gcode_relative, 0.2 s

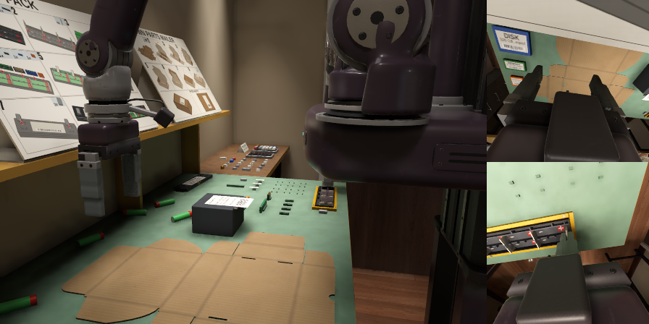R 128 -679 42, 0 -1 -100, 2 -100 1, 1. L 442 156 199, 0 0 -100, 0 -100 0, 94. Base. Camera 95 670 384, 24 -95 -21, -97 -25 1

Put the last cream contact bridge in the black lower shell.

T1 G91 G1 X0.0 Y0.0 Z-2.7 A0.0 B0.0 C0.0 S0.0
